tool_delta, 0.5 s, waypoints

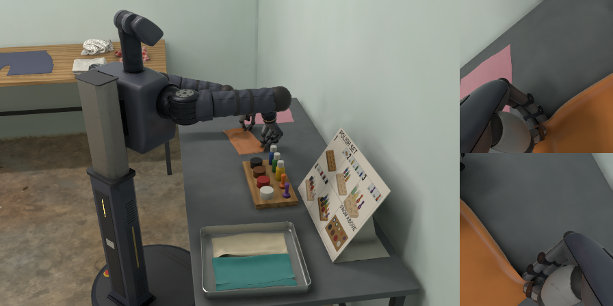R 147 1046 1861, -36 91 -19, 73 40 56, 0, tips 17 34 123, 25 46 124, 6 43 124, -10 43 56, -22 42 51. L 70 1056 2042, -5 100 1, -94 -4 -34, 0, tips 15 -40 123, 23 -53 124, 7 -53 124, -10 -42 56, -22 -42 51. Base. Camera 1070, -1 50 86, 100 1 0

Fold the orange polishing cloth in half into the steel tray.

R501497492494500504500t500517494i496492496m499494496r500500500l500500500 L500501490501502504500t502485494i498507497m499506497r500500500l500500500 B500500500
